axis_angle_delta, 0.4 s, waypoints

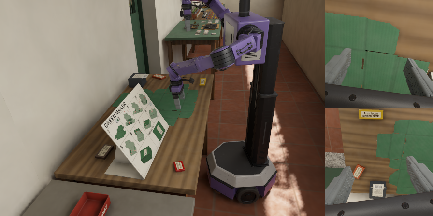R 360 -224 424, 0 0 -100, 0 100 0, 94. L 456 215 89, -12 -5 -99, 31 95 -9, 94. Base. Camera 516 1535 781, 3 -88 -48, -100 1 -8

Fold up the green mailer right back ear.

right position: 0.0 0.0 0.0; rotation: -0.71 0.69 0.17 0.1
left position: 0.2 4.9 -1.8; rotation: 0.37 -0.81 0.45 8.1
base: 0.0 0.0 0.0
